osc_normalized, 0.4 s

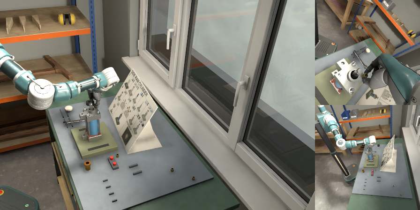R 342 -517 1006, 0 0 -100, 32 95 0, 2, tips 14 34 125, 16 57 126, 7 45 70, -10 41 63, -21 40 56. Base. Camera -778 -1297 1920, 77 30 -56, 40 -91 6

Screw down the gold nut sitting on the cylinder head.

[0.000, 0.000, 0.000, 0.000, 0.000, 0.000, 0.80, -0.037, -0.068, 0.014, 0.019, 0.067, 0.014, 0.000, 0.000, 0.000, 0.000, 0.000, 0.000, 0.000, 0.000, 0.000, 0.000, 0.000, 0.000]
